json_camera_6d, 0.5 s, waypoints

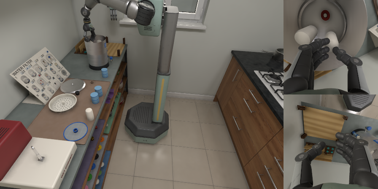R -287 -785 1647, -4 75 66, 17 66 -73, 25, tips 0 -23 145, 23 21 147, 0 21 146, -23 20 146. L -480 -513 1495, -4 76 65, -76 40 -51, 6, tips 0 14 145, 23 -12 147, 0 -11 146, -23 -11 146. Base. Camera 1723, 3 -75 -66
{"right": {"position": [-0.287, -0.785, 1.647], "rotation": [0.984, -0.087, 0.153, 0.172, 0.660, -0.732], "gripper": 0.025, "thumb": [0.000, -0.023, 0.145], "index": [0.023, 0.021, 0.147], "middle": [0.000, 0.021, 0.146], "ring": [-0.023, 0.020, 0.146]}, "left": {"position": [-0.480, -0.513, 1.495], "rotation": [0.652, 0.516, -0.555, -0.757, 0.404, -0.514], "gripper": 0.006, "thumb": [0.000, 0.014, 0.145], "index": [0.023, -0.012, 0.147], "middle": [0.000, -0.011, 0.146], "ring": [-0.023, -0.011, 0.146]}, "base": [0.000, 0.000, 0.000]}

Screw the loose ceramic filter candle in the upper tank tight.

{"right": {"position": [-0.289, -0.785, 1.648], "rotation": [0.983, -0.095, 0.156, 0.179, 0.659, -0.731], "gripper": 0.025, "thumb": [0.000, -0.022, 0.145], "index": [0.023, 0.021, 0.147], "middle": [0.000, 0.021, 0.146], "ring": [-0.023, 0.021, 0.146]}, "left": {"position": [-0.480, -0.507, 1.500], "rotation": [-0.386, 0.587, -0.712, -0.922, -0.278, 0.271], "gripper": 0.010, "thumb": [0.000, 0.013, 0.145], "index": [0.023, -0.012, 0.146], "middle": [0.000, -0.015, 0.149], "ring": [-0.023, -0.011, 0.146]}, "base": [0.000, 0.000, 0.001]}
